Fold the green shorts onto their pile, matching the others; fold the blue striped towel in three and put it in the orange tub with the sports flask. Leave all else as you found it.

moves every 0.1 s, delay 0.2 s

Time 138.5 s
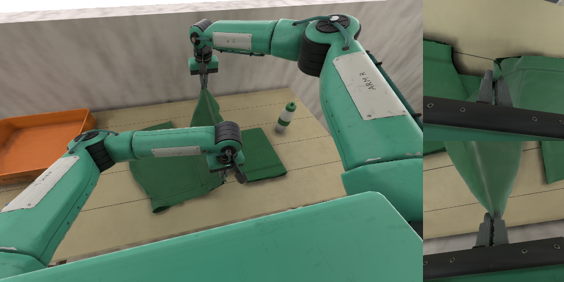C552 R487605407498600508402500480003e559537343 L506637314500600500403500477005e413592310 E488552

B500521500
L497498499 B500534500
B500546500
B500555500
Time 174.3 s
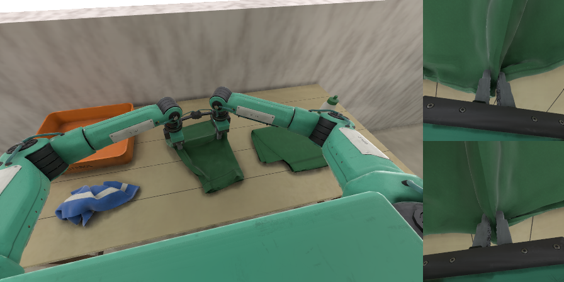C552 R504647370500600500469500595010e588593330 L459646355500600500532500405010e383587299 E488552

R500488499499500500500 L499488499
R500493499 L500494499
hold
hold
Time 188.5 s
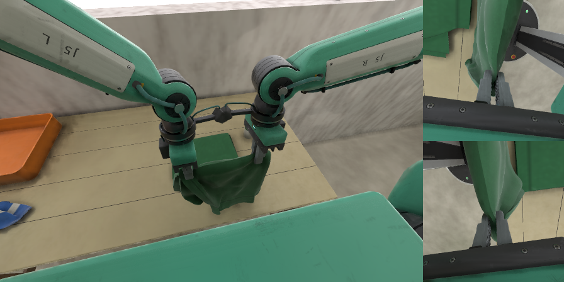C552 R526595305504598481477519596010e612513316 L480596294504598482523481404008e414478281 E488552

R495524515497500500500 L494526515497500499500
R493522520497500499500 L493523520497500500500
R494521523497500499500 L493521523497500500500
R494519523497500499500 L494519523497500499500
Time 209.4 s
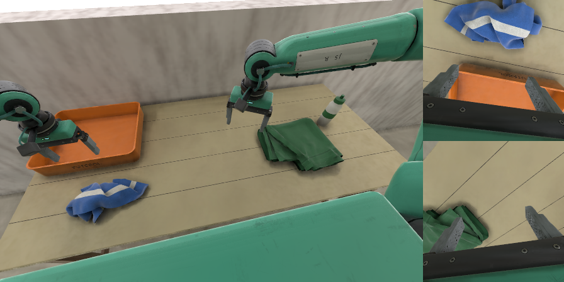C552 R521598341501600500405501532100e611522321 L386609318500600500403500477110e337536241 E488552

R460508486500501501500e457494519 L488493498500496500500
R460509486 L488492498500496500500
R460509486 L488492498500495500500
R460509487 L489493498500495501500
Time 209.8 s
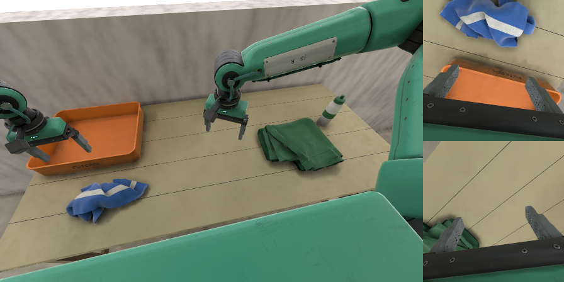C552 R503602335501600500406501534100e594518330 L380606318500600500405500470110e336538237 E488552

R461510487500501501500e456502512 L489493498501495501500
R462511487 L488492498500495500500
R463512487 L488492498500495500500
R462512487 L489492499500496500500
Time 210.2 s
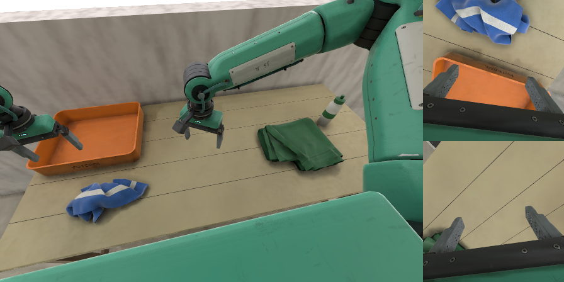C552 R486606330501600500406501535100e575519336 L375604317500600500407500463110e335538234 E488552

R462512488 L489492499500496500500
R463513488500501501491e457508503 L489491499500495500490
R464514488 L489491500500494500500
R464515487500501500492 L489491500500494501482
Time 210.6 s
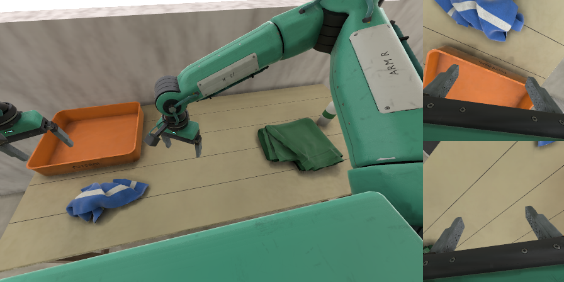C552 R467613324500600500406500535092e552522340 L369600317501600500410500456108e335539230 E488552

R464517488 L488491500500494501500
R464518488501501501493 L488491500500494500492
R465519488 L488491500500494500500
R466521488500501501493 L488491500500493500491
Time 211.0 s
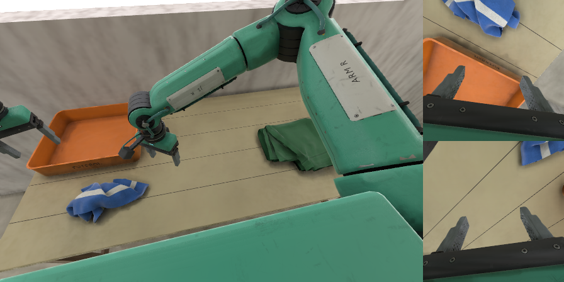C552 R453619320501600500407501536077e538526340 L364597318500600500414500449082e335539229 E488552

R466522489e462519492 L488491501500493500500
R466523489500501500493e462520490 L488490502500494500491
R466523489e462521488 L489489502500494501500
R468524489501501501496 L489490501500494501496
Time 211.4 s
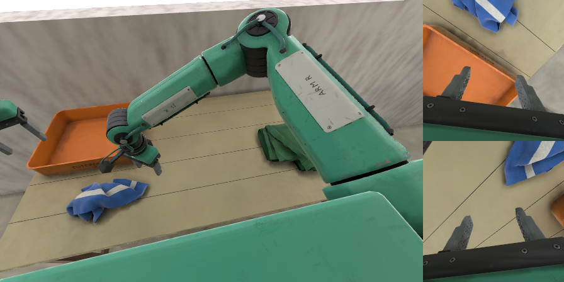C552 R436630315501600500407501538063e518536336 L358594319501600500420501440064e335539228 E488552

R475519491 L492492501500495500500
R483513494 L495494501500497500500e501494502
R492506497 L498496500e501495502
R498501498
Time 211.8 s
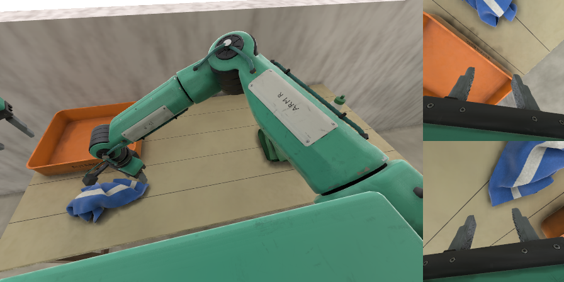C552 R426638312500600500408500539059e508542332 L354591319501600500424500435060e335539228 E488552

hold
hold
hold
hold
R502499500 L502498499
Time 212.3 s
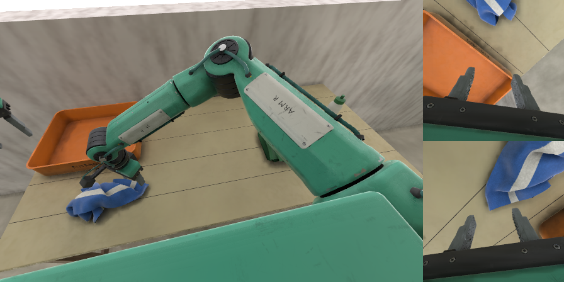C552 R424639311500600500408500539059e506544331 L354590319500600500424500435060e335538228 E488552

L503498499
hold
R502499499
hold
hold
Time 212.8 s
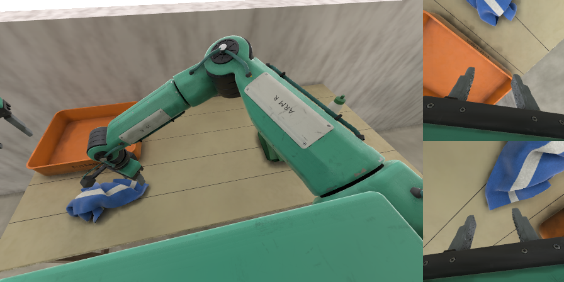C552 R424639311500600500408500539059e506543331 L354590319500600500424500435060e335538228 E488552

R503505500500499500497
R504512500500497500491
R506518499500495500500
R506521499500495500496
R505523499500495500500e501524502
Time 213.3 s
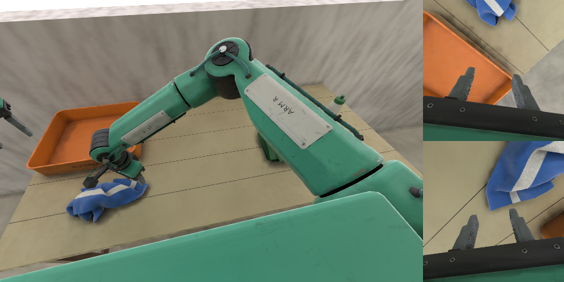C552 R425641312500600500407500537050e506545332 L354590319500600500424500435060e335538228 E488552

R503523499500495500500e503531502 Le500499501
R503523499
R502522499500499500500
R501518499e498519498
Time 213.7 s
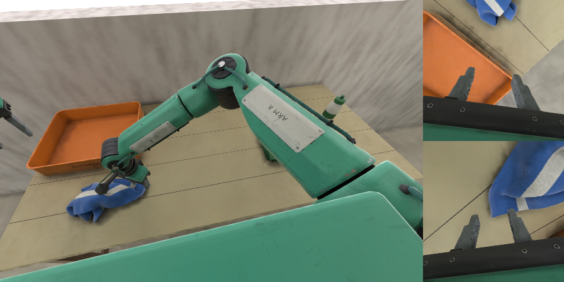C552 R427653311500600500404500529046e507557333 L354590319500600500424500435060e335538228 E488552

R500512499e501518499
R501506499
hold
hold
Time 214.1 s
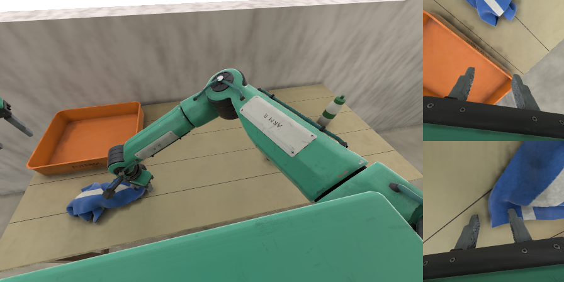C552 R427659311501600500404501529046e507562332 L354590319500600500424500435060e335538228 E488552

hold
hold
R501500500
hold
R501501499
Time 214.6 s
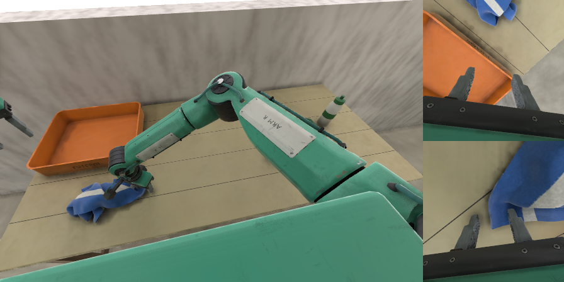C552 R427660311500600500404500529046e507563332 L354591319500600500424500435060e335538228 E488552

R501501499
R501502499
hold
R501501499
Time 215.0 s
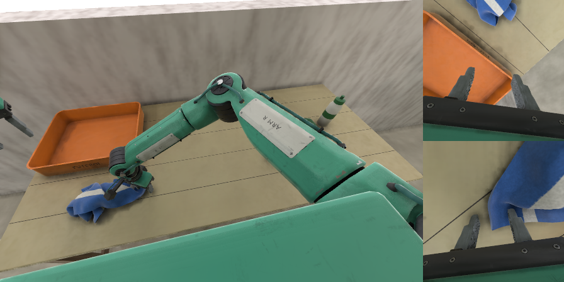C552 R427661311500600500404500529046e507564332 L354591319500600500424500435060e335538228 E488552

R501501499
R501502499
hold
hold
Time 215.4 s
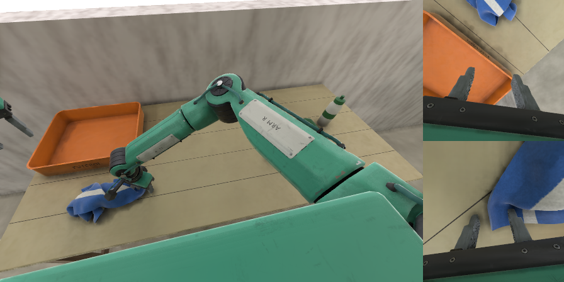C552 R427662311500600500404500529046e507564332 L354591319500600500424500435060e335538228 E488552

R501501500500500500494
hold
R500501500500500500492
hold
R500501500500500500494
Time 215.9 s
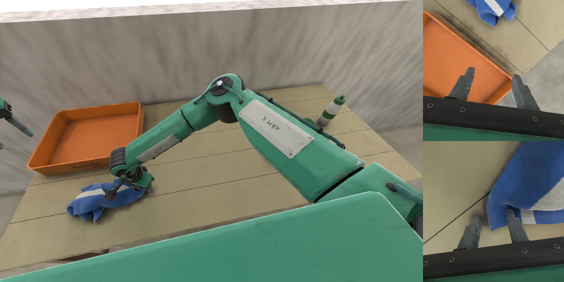C552 R426662312500600500404500529035e507564332 L354591319500600500424500435060e335538228 E488552

R499501500
R499501500500500499493
R499501500
R500501500500500500495
